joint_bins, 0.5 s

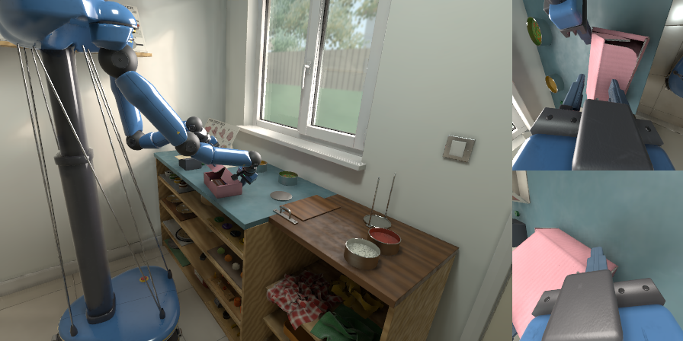R joints -6 30 49 39 -75 -33, 607 -26 869, 5 62 -79, 51 -69 -51, 0. L joints -35 1 114 -19 -89 -59, 486 21 990, 54 2 -84, -84 -1 -54, 47. Torso joints 772. Base. Camera 92 -1262 1416, 40 85 -33, 91 -41 5

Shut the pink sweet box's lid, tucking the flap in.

128 128 128 128 128 128 0 131 131 115 137 120 137 105 128 128 128 128
